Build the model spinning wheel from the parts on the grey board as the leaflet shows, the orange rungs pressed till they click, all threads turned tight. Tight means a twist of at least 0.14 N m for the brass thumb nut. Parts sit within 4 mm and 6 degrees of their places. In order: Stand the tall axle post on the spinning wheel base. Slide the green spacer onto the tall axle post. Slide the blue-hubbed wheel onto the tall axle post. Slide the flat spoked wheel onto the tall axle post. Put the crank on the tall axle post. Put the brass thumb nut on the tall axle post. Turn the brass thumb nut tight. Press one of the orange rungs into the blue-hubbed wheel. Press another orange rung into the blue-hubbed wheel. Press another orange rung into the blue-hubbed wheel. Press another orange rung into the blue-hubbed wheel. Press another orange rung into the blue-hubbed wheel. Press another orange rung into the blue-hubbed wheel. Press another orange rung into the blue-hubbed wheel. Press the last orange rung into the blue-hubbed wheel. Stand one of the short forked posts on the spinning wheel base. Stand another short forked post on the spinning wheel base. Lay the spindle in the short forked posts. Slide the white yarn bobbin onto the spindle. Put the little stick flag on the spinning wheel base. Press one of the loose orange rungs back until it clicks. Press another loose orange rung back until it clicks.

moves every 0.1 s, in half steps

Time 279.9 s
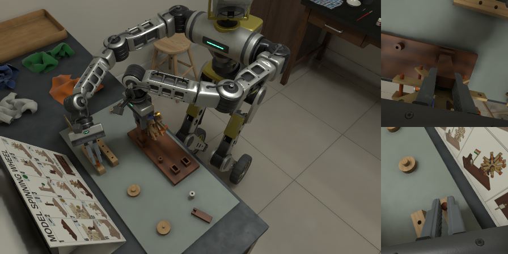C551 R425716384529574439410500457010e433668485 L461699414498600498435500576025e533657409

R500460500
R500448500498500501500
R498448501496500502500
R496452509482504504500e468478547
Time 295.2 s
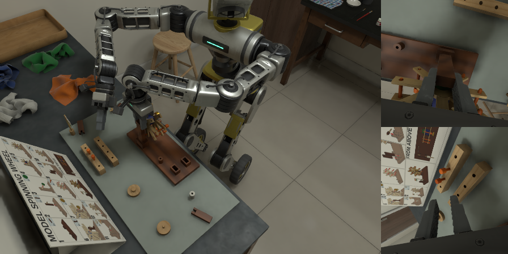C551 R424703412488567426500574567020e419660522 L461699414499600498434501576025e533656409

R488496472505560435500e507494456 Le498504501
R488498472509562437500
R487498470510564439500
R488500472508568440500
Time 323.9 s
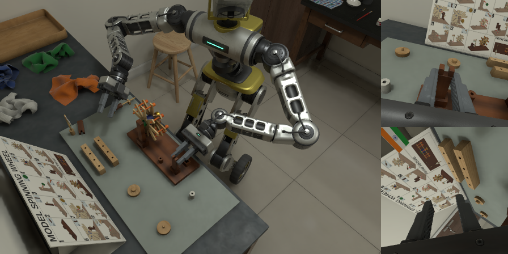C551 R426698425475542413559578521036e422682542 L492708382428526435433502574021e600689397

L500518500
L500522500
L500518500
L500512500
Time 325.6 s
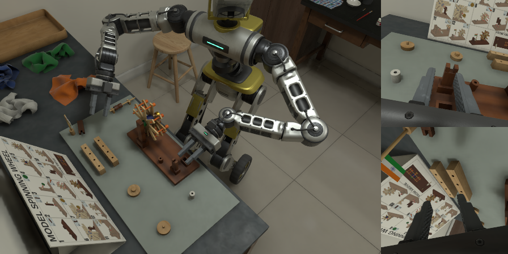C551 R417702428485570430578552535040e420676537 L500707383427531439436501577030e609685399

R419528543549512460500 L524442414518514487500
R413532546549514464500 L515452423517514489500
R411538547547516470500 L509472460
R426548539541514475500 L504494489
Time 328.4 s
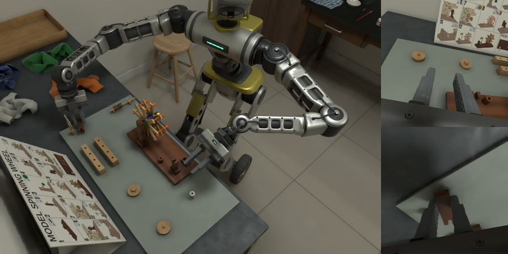C551 R394724437509597476593500537021e421676515 L504698368425542449442497582030e617672399

R552448461503478501500
R576460442503472501500 L500500500
R590472430501468502500
R596484427500468500500e520490436
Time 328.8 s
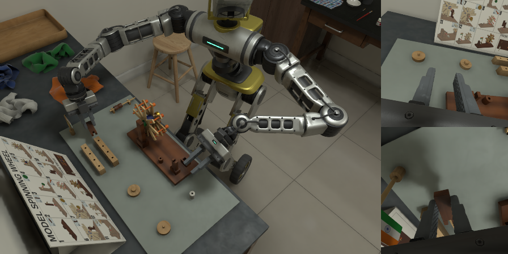C551 R411716424513597480583501556021e423674506 L504698369425542449442497582030e617672399

R597490425502468499500 Le499490498
R597496425500468500500
R599500426500468500500
R599504426499470498500
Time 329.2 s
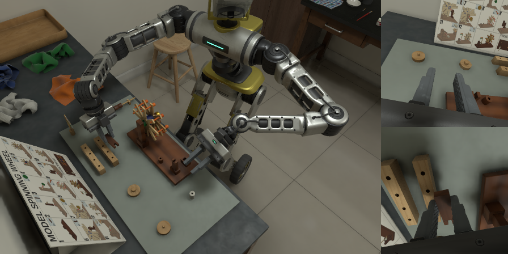C551 R432715408518597484567500574021e430672490 L504698369425542449442497582030e617671399

R598508424499468498500
R592518429497468499500
R584530436497470499500
R564542450499474498500
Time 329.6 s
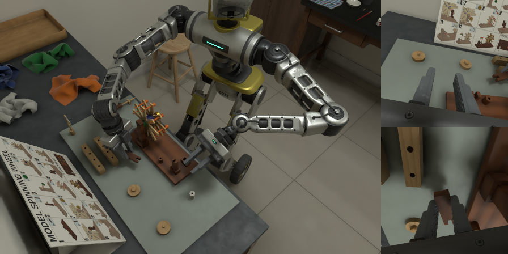C551 R451720394522597488548500588021e444672474 L504698369425542449442497582030e617671399

R538550472499482498500
R514546488498490501500
R503530496498496501500
R500512500
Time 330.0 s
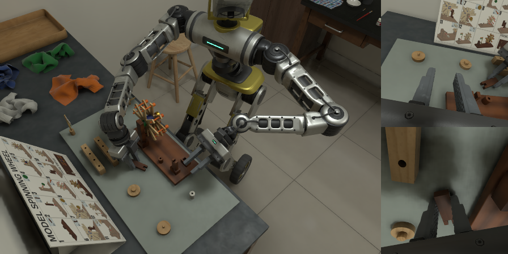C551 R455728391523597489542500591021e451675469 L504698369425542449442497582030e617671399

R500502500
hold
R500500500
hold
R500500500500500500519 L500500500500500500510
hold
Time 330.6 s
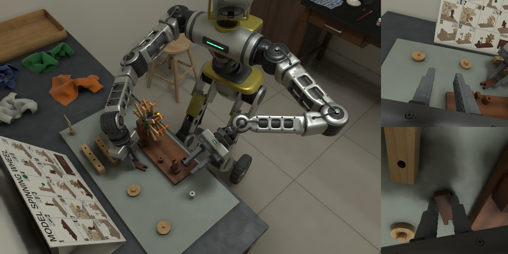C551 R455728391523597489542500591022e451675469 L504698368425542449442497582030e617671399

hold
hold
R494486501498498501500 L488498499519496506500
R482462504496494504500 L466496495551488517500
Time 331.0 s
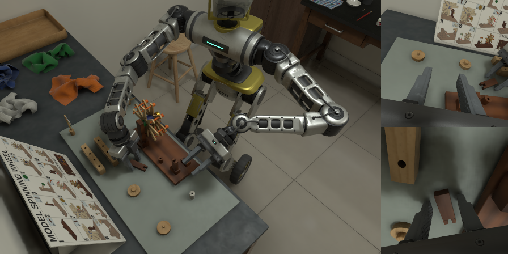C551 R454727391523597489541501591040e451675469 L503698368425544450442492581040e616671398

R458452510487484515500e456476529 L447494493576482522500
R430460517478472527500 L436494494585478522500
R411472529474462538500 L431496496586474520500
R409480541473456545500 L432500503587472517500
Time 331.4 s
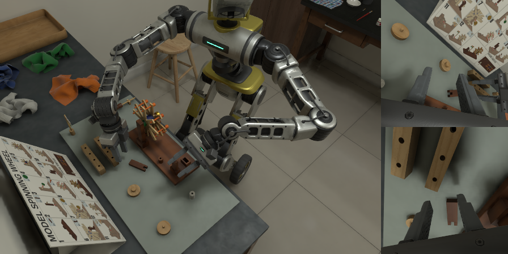C551 R444719394511597480526517595040e439672479 L492697367424555465437447556040e604671393

R420478558475454548500 L439506508589470512500
R436472572478456549500 L445512514588468505500
R455460581483458551500 L450520521588466501500e434506493
R474452587488460551500 L458526528586462497500e440508496
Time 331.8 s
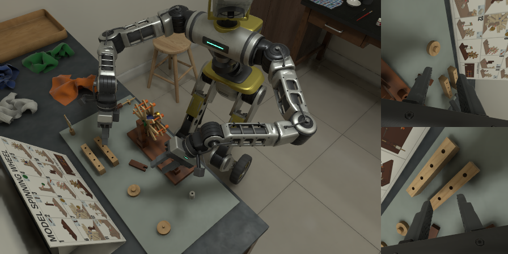C551 R426712410483590460480536591040e424671502 L478699370425566491435425487040e589673391

R488444587490464552500 L465532533585460491500e446510500
R497444584493466553500 L469540540582460486500e445516503
R505454563496474542500 L473548545580460480500e449518505
R504478531499488521500 L476554550578460477500e454516507
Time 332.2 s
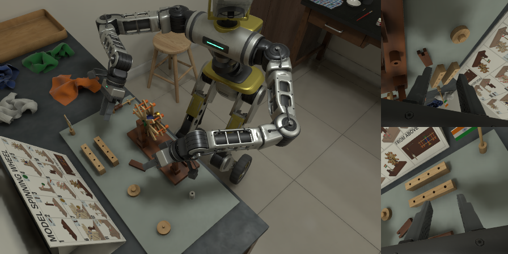C551 R425701427463577448446528580040e419667521 L471707378432572512443458430040e577676391

L475558548569464477500
L470560542553470480500
L474546529531480487500
L487522511513492494500
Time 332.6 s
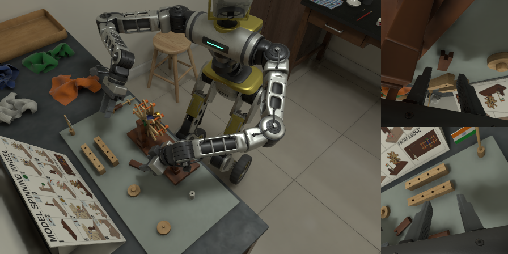C551 R425701427462576448445526579040e419666522 L465718386438573527456496410040e568680394

L498504501
hold
hold
L485516505499500498500
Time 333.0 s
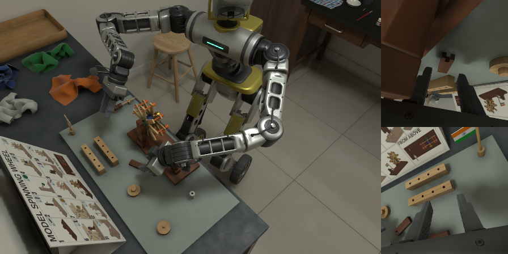C551 R425701427462577448445526579040e419666522 L464720387438573528458499409040e567681394

L470532513500500496500
L470536515
L479526508
L488516504
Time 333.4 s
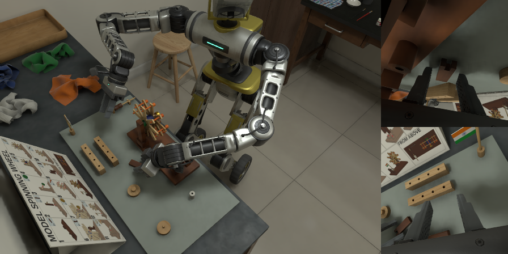C551 R425701427462577448445526579040e419666522 L459727389440575528458500409040e561683396

L493508504
L496504502
hold
hold
hold
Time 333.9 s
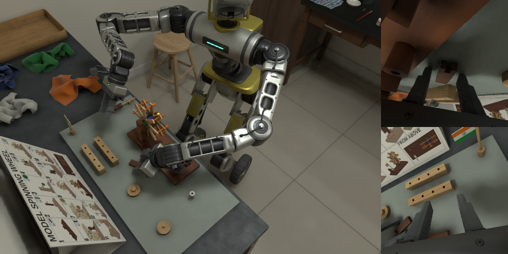C551 R425701427462577448445526579040e419666522 L458727390440575528458500409040e560684397

L500500500500500500460
hold
hold
hold
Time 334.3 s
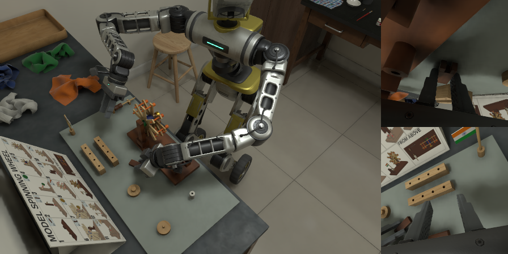C551 R425701427462577448445526579040e419666522 L458727390440575528458500409021e560684397

L502486499494502501500
L504460496487508504500
L513436487473516509500
L527420478458526510500
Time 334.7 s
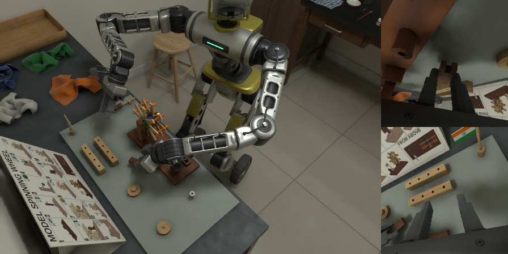C551 R425701427462577448445526579040e419666522 L459722389439575525455493411021e563680395

L541414470445534512500e551446477
L551414468438540511500
L559422470432542507500
L564430477428544505500
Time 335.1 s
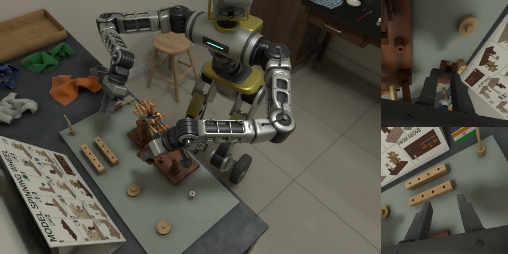C551 R425701427462577448445526579040e419666522 L470702382437578506434451443021e575669390

L568444484426546499500
L568458493424548496500
L566474503423548489500
L566490512423548485500
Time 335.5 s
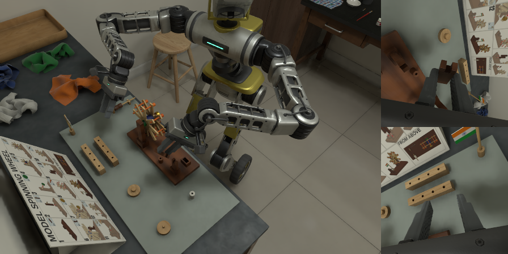C551 R425701427462577448445527579040e419666522 L484692381438576483422437502021e590663390

L563506522423546480500e557484507
L559524533425546475500e547486508
L553540538430542472500
L547558539436538470500
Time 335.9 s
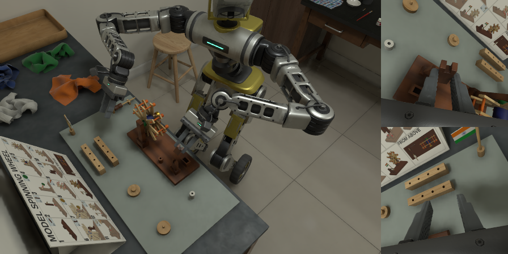C551 R425701427462577448445526579040e419666522 L497697387441572462424468557021e600661392

L532562533446530473500
L519562520462520481500
L506546508479512488500
L502522504
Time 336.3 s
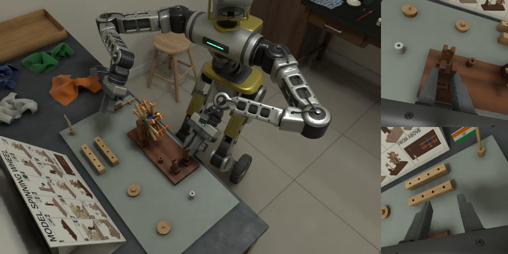C551 R425701427462577448445526579040e419666522 L502709392445567451433499574021e599666392

hold
L500500500500500500500
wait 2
L500508500
L500514500498500501500
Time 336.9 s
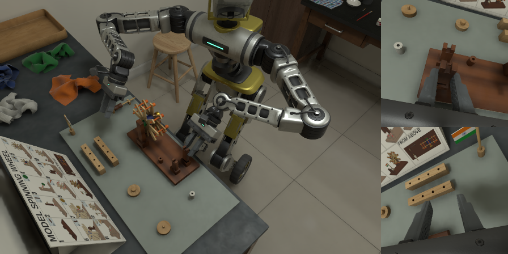C551 R425701427462577448445526579040e419666522 L502710392445567450433500575021e599666392

L499516498
L500516500
L500518500
L500526500
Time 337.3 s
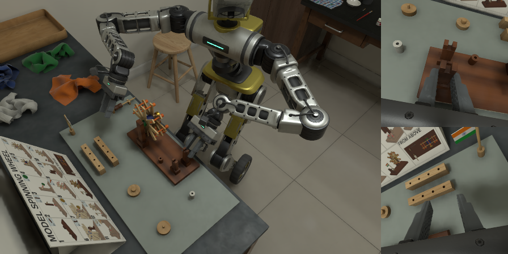C551 R425700428462576448445527579040e419666522 L502712392444565449433501575021e599668392

L500532500
L499536498
R499500498
hold
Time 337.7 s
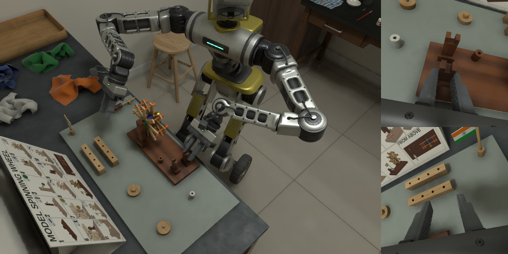C551 R425701427462577448445526579040e419666522 L502716392444566450433501575021e599670392

hold
hold
R500500500500500500496 L500500500500500500510
Le497490499
hold
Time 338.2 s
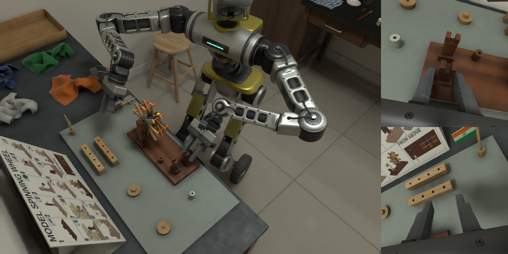C551 R425700427462577448445526579036e419666522 L502717392445566450433501575031e599669392

hold
R504504521508496498500 L508492507
R509510554522492496500 L523474520
R514516587531490491500 L544466516501498497500
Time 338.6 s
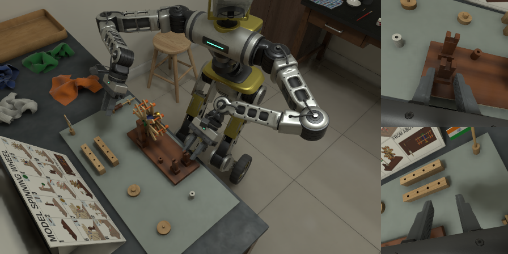C551 R426701430464579451444523579036e418665525 L503715393444566450433501575031e600668392

R518520607535490489500 L564474490501496493500
R519528614537488488500 L576492460502494490500
R517538614537488488500 L580514431503492487500
R510550591532490488500 L576530415504490485500
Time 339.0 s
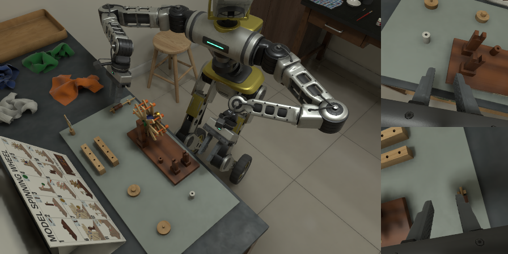C551 R429706453473592470438508578036e419664538 L517711389450570449431503573031e616665398

R500562554524492490500e504506525 L571540411504488480500
R496554522514494493500e502508508 L555536430503490483500
R496528506e501506502 L528518466
Re500502500
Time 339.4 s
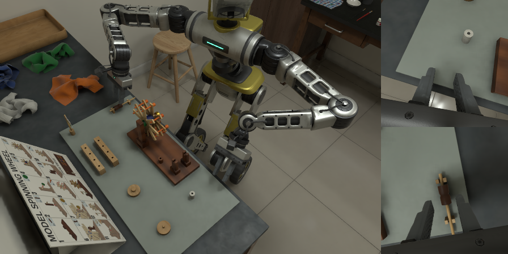C551 R429717463480597483434500575036e419666542 L531719372462576448427510568031e623665402

L500500500500500500500
hold
hold
R496522497 L498498501
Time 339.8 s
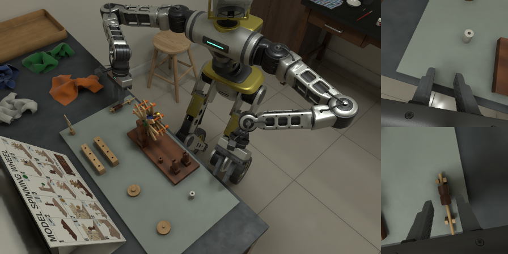C551 R429717463480597483434500576036e419666542 L531719372462576448427510568031e623665402

R492544493503502501500
R491546491
R495534494500500500500 L500500500
R496522497
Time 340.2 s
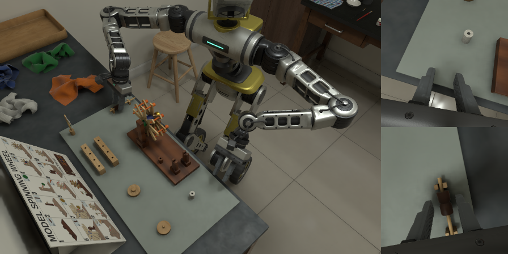C551 R428726462480597484435499576036e419669540 L531718372462576448427510568031e623665402

R496512497
R499504498
hold
hold
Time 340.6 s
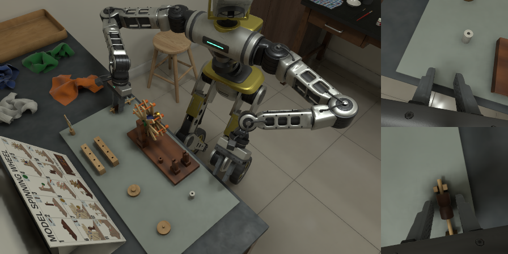C551 R428727461480597484435499576036e419669539 L531718372462576448427510568031e623665402

R500500500500500500464
hold
hold
hold
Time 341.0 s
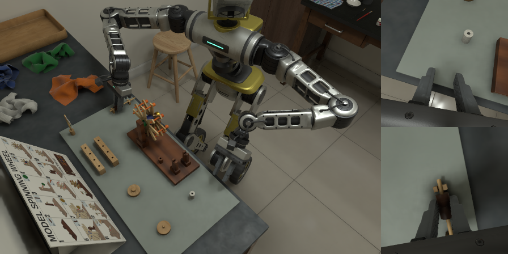C551 R428727461480597484435499576019e419669540 L531718372462576448427510568031e623665402

R503488501
R504466500
R523454502
R556460505
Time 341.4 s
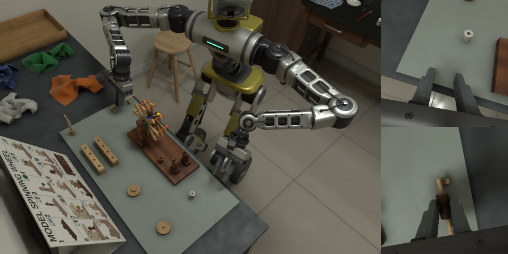C551 R431721462480597483435500576019e419668539 L531718372462576448427510568031e623665402

R588470505e496490466
R608476502e495492442
R616482495e497496419
R619486487e504498395
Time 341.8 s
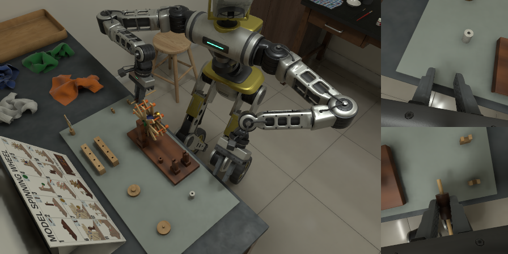C551 R454716461480596483435499576019e418666528 L531718372462576448427510568031e623665402

R618486477 Le497496499
R615488467
R610486452
R604482439e557472368
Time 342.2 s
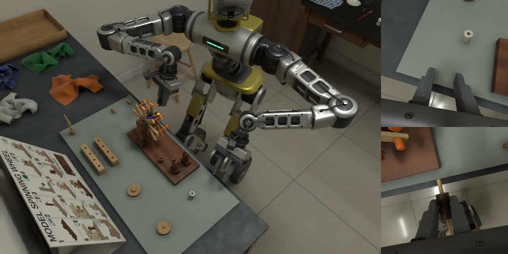C551 R479713453480597484435499576019e425665499 L531718372462576448427510568031e623665402

R593478427e568462385 Le500496500
R580476415e571472402
R566476404499498498500e570482420
R552474394
